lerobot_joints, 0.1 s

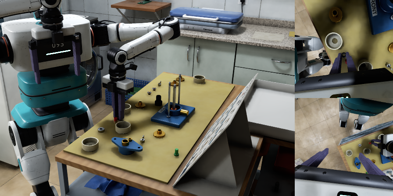R joints 129 27 -93 101 -53 98 -105, 363 -85 277, 0 0 -100, 0 100 0, 128. L joints 103 49 -108 135 -90 78 13, 313 171 28, 0 0 -100, 95 31 0, 19. Torso joints 320. Base. Camera 1451 -457 713, -75 51 -42, 56 83 1
{"right_j1.pos": 128.9, "right_j2.pos": 27.4, "right_j3.pos": -93.0, "right_j4.pos": 100.8, "right_j5.pos": -53.1, "right_j6.pos": 98.1, "right_j7.pos": -104.9, "right_grip.pos": 100, "left_j1.pos": 102.6, "left_j2.pos": 49.2, "left_j3.pos": -107.6, "left_j4.pos": 134.8, "left_j5.pos": -89.9, "left_j6.pos": 78.3, "left_j7.pos": 12.7, "left_grip.pos": 15, "t1.pos": 319.8, "forward.pos": 0.0, "left.pos": 0.0, "turn_left.pos": 0.0}

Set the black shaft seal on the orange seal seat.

{"right_j1.pos": 128.9, "right_j2.pos": 27.5, "right_j3.pos": -92.9, "right_j4.pos": 100.8, "right_j5.pos": -53.1, "right_j6.pos": 98.0, "right_j7.pos": -104.9, "right_grip.pos": 100, "left_j1.pos": 104.7, "left_j2.pos": 50.3, "left_j3.pos": -105.7, "left_j4.pos": 134.8, "left_j5.pos": -86.6, "left_j6.pos": 80.2, "left_j7.pos": 11.2, "left_grip.pos": 0, "t1.pos": 319.9, "forward.pos": 0.0, "left.pos": 0.0, "turn_left.pos": 0.0}
